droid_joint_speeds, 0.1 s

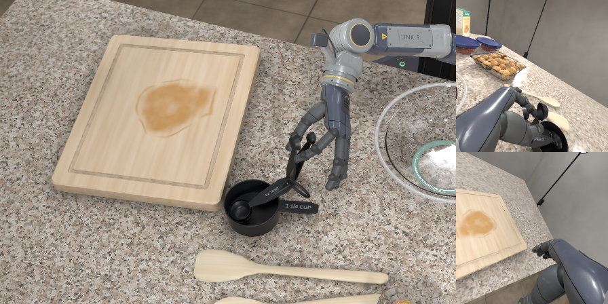R joints 6 100 -64 67 57 -97 53, 592 2 256, 0 0 -100, 100 0 0, 96, tips 15 -12 123, 21 106 124, 4 106 125, -13 107 122, -28 104 102. L joints 70 59 -65 90 4 -70 123, 596 535 140, 85 9 -53, 10 -100 -1, 53, tips 20 -33 125, 21 -61 126, 4 -139 114, -16 -134 108, -36 -120 90. Torso joints 545. Camera 905 1315 1264, -14 -59 -80, -93 36 -11

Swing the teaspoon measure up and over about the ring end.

[0.00, -0.01, 0.00, 0.01, 0.00, 0.00, 0.01, 0.00, 0.000, 0.000, 0.000, 0.000, 0.000, 0.000, 0.000, 0.000, 0.000, 0.000, 0.000, 0.000, 0.000, 0.000, 0.000, -0.28, 0.41, 0.06, -0.39, 0.46, -0.30, -0.34, 0.61, 0.000, 0.000, 0.000, 0.000, 0.000, 0.000, 0.000, 0.000, 0.000, 0.000, 0.000, 0.000, 0.000, 0.000, 0.000, 0.003]
